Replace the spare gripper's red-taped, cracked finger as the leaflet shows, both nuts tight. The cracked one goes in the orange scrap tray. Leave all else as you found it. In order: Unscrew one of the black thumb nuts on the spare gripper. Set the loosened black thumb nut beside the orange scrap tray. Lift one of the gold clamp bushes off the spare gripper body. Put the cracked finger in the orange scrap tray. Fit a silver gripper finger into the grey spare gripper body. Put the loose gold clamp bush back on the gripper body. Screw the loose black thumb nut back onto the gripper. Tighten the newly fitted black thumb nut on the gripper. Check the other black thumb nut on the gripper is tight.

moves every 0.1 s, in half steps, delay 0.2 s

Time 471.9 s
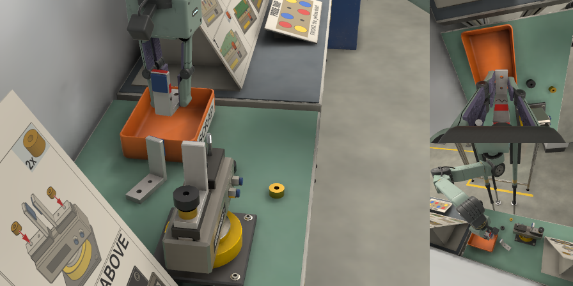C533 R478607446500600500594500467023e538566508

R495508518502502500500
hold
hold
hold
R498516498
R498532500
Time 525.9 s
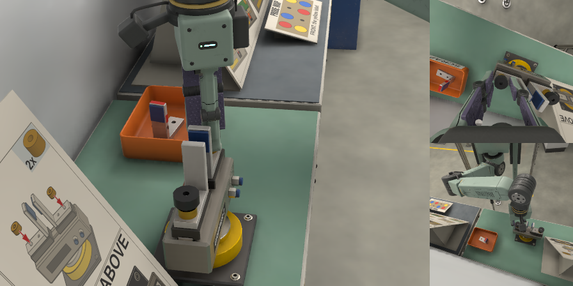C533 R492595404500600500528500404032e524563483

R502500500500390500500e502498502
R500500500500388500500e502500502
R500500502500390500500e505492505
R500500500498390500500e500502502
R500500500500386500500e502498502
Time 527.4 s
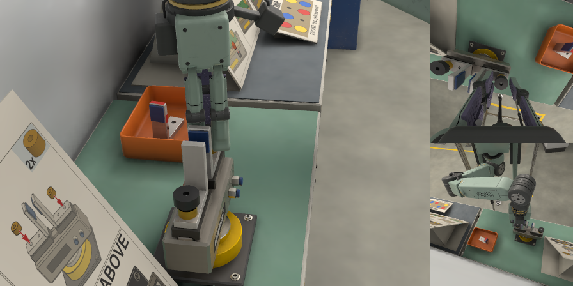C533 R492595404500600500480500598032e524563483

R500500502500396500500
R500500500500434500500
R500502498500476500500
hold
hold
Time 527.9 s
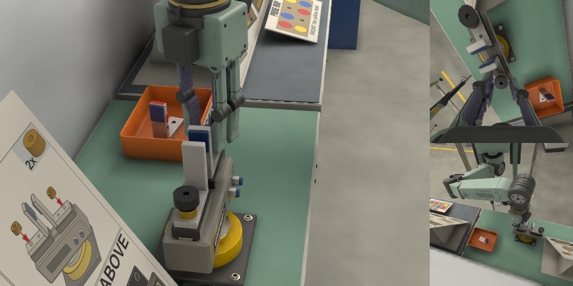C533 R492595404500600500416500554032e523566483

R500500502500500500468
hold
R500500500
hold
hold
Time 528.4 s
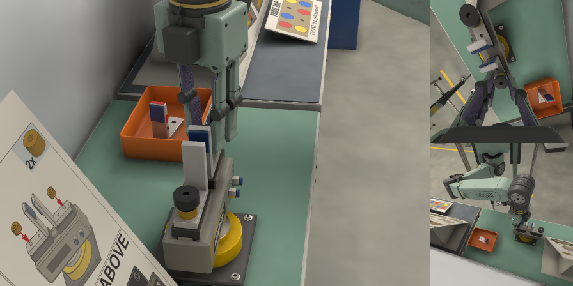C533 R492595404500600500416500554025e523566483

hold
hold
hold
R500500500500508500500
R500500500500546500500
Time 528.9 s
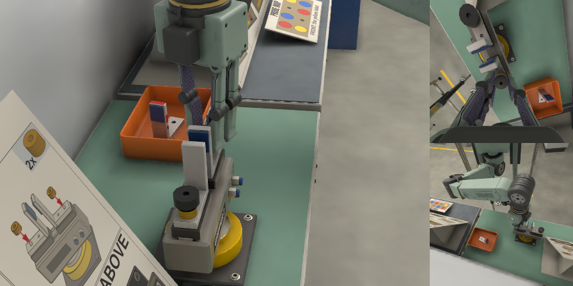C533 R492595404500600500416500554024e523566483

R500500500500588500500e516466504
R500500500500608500500
R500500500500610500500
R500500500500610500500
R500500500500612500500
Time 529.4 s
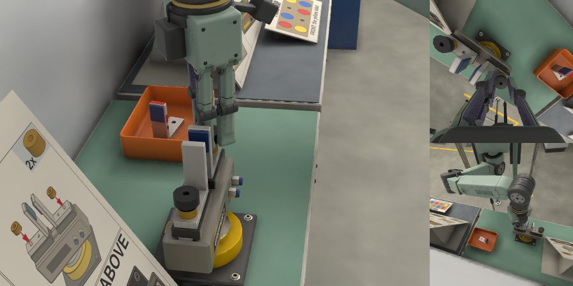C533 R492595404500600500464500593024e525560484

R498500500500612500500e508486499
R498500500500614500500e502494498
R498500500500612500500e498500498
R498500500500612500500e496504499
R498498500500610500500e498502498
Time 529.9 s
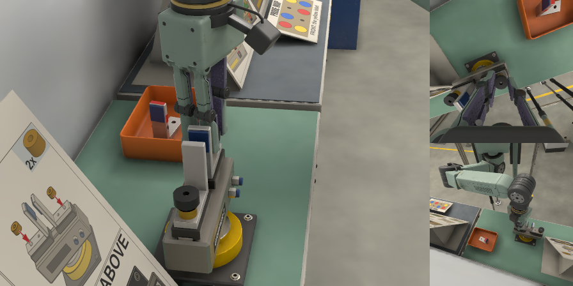C533 R493595404500600500561500579024e529555485

R500500500500610500500e498502498
R500498500500614498500e500498498
R500498502500616498500e498500498
R500498500500614500500e502496498
R500498500500610500500e500498498
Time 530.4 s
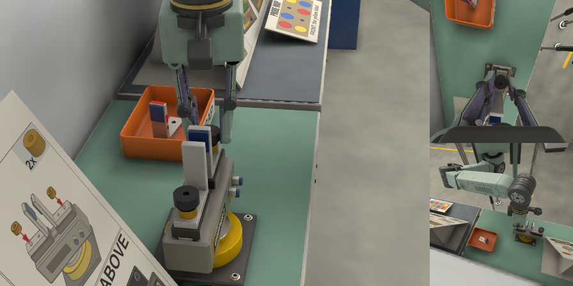C533 R493595404500600500599500489024e528555484

R500498500500602500500e498500498
R500498500500590500500
R500498500500576500500e498502498
R500500502500560500500e494510499
R500500502500536498500
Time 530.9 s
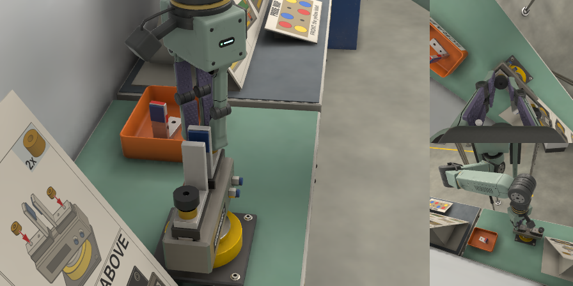C533 R492595404500600500554500416024e529554484

hold
R502500500
R502500500500502500500
hold
R502500500500502500510
R502500500500502500509
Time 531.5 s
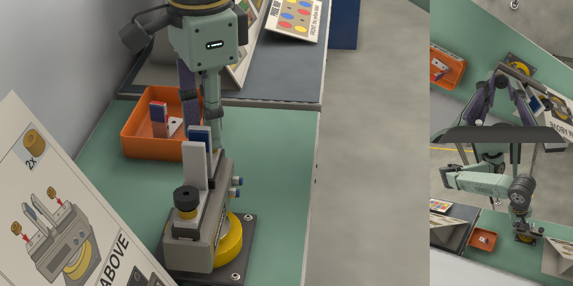C533 R492595404500600500535500406024e528555484

hold
hold
R500496500
R500476500
R500452498500494500500
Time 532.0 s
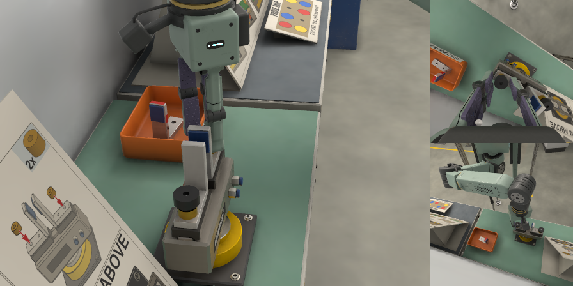C533 R492595404500600500534500406033e528555485

R498438488500468500500
R496436473502442500500
R494452459502428500500
R493470449500424500500
R490484444500422500500
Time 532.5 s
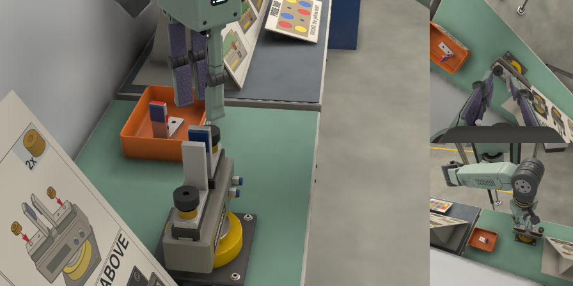C533 R492582400500600500559500419033e528552479

R490494442500422500500
R490502442500424500500
R492508442500424502500
R490522444500422502500
R491532448500426502500
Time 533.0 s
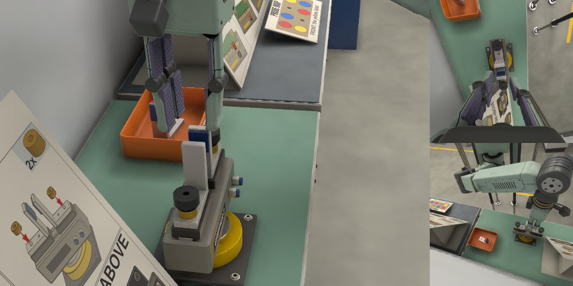C533 R489579385501600500597499476033e521555463

R493544463500438500500
R497550477500452500500
R499548492500474500500e493518507
R500538500e501500518
R500528502e502498516
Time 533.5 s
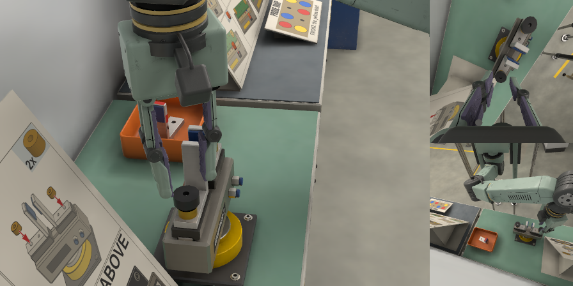C533 R488589375500600501595500531033e517562453

R500520500498500500500e501502510
Re499504506
R500504500
hold
hold
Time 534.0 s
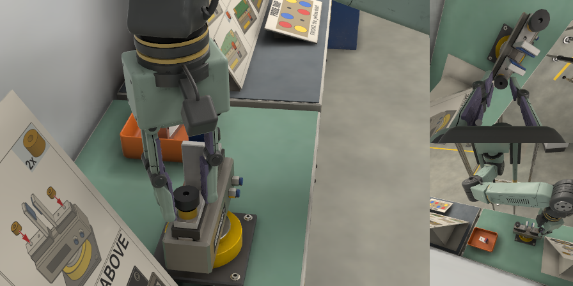C533 R488595375500600500594500533033e517562456

R500500500500500500467
hold
hold
hold
hold
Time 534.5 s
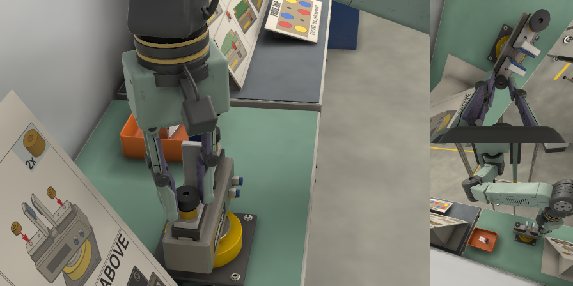C533 R488595375500600500594500533025e517562456

hold
hold
hold
R500498500500506500500
R500498500500534500500
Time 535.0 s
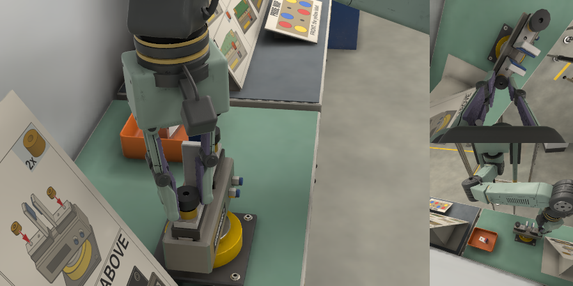C533 R488595375500600500595500533024e517562456

R500498500500562500500
R500498500500568500500
R500498500500558500500
R500498500500536500500
R500498502500514500500
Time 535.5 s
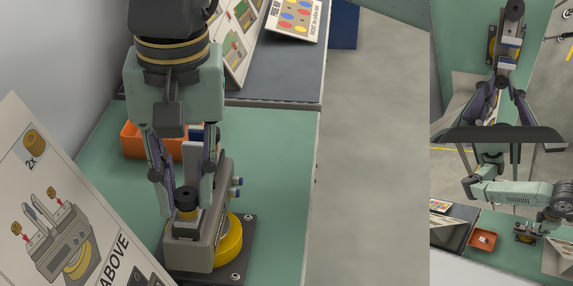C533 R488595375500600500600500494024e518560456

hold
hold
R500498502500502500540
R500492502500502500540
R502476500500502500540
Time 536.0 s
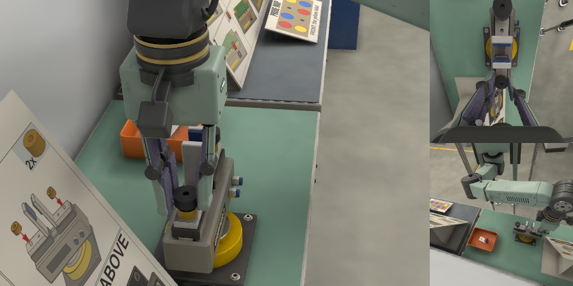C533 R488595375500600500599500484024e518560456

R504460499500502500540
R516450500500500500540
R532448501500500500540
R558448502500500500540
R578452503502500500540
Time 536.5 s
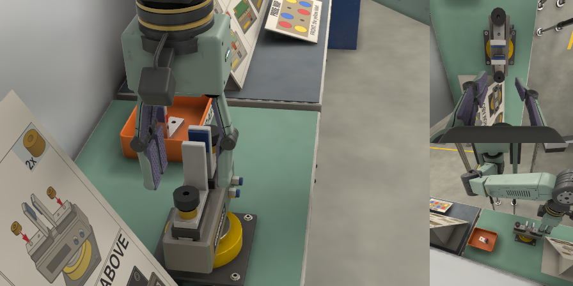C533 R490587375500600500599500483060e520556455

R588456504502500500540
R588460504500500498538
R574468502
R554478502
R528488500
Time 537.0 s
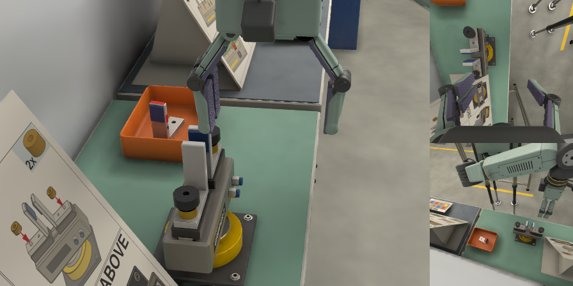C533 R510575376499600500599501483104e524548459

R510496501
hold
hold
hold
hold
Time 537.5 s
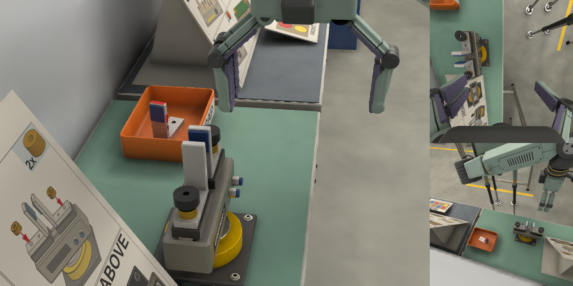C533 R516573376500600500599500483120e526546460

hold
hold
hold
hold
hold
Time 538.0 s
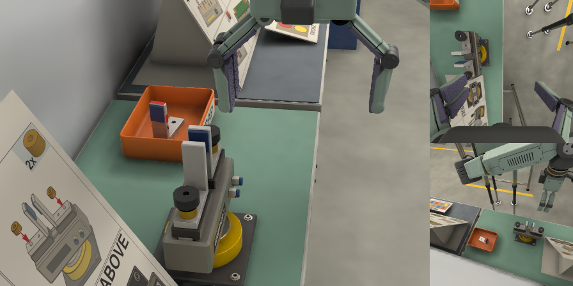C533 R516573376500600500599500483120e526546459

hold
hold
hold
hold
hold
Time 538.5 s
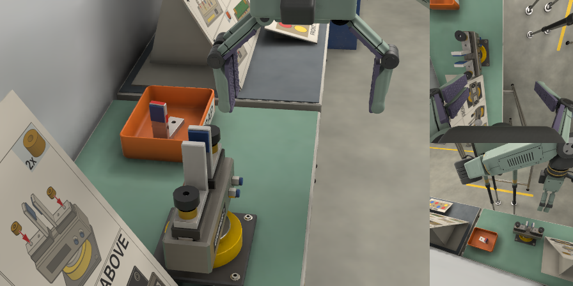C533 R516573376500600500599500483120e526546459

done
